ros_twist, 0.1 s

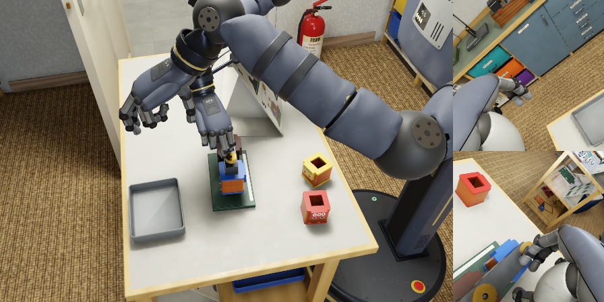R 583 25 157, 0 0 -100, -26 96 0, 28, tips 15 24 124, 24 68 125, 6 67 125, -10 40 66, -21 39 59. L 699 163 392, 0 0 -100, -100 0 0, 80, tips 15 1 124, 24 -94 126, 6 -94 125, -10 -40 66, -21 -39 59. Base. Camera 664 690 888, -9 -66 -75, -99 17 -3

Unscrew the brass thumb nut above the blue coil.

right_twist: {linear: {x: 0.026, y: 0.067, z: 0.001}, angular: {x: 0.00, y: 0.00, z: 0.00}}
right_gripper: {position: 0.029}
right_thumb: {thumb_x: 0.000, thumb_y: 0.000, thumb_z: 0.000}
right_index: {index_x: 0.000, index_y: 0.000, index_z: 0.000}
right_middle: {middle_x: 0.000, middle_y: 0.000, middle_z: 0.000}
right_ring: {ring_x: 0.000, ring_y: 0.000, ring_z: 0.000}
right_little: {little_x: 0.000, little_y: 0.000, little_z: 0.000}
left_twist: {linear: {x: 0.000, y: 0.000, z: 0.000}, angular: {x: 0.00, y: 0.00, z: 0.00}}
left_gripper: {position: 0.080}
left_thumb: {thumb_x: 0.000, thumb_y: 0.000, thumb_z: 0.000}
left_index: {index_x: 0.000, index_y: 0.000, index_z: 0.000}
left_middle: {middle_x: 0.000, middle_y: 0.000, middle_z: 0.000}
left_ring: {ring_x: 0.000, ring_y: 0.000, ring_z: 0.000}
left_little: {little_x: 0.000, little_y: 0.000, little_z: 0.000}
cmd_vel: {linear: {x: 0.000, y: 0.000}, angular: {z: 0.00}}
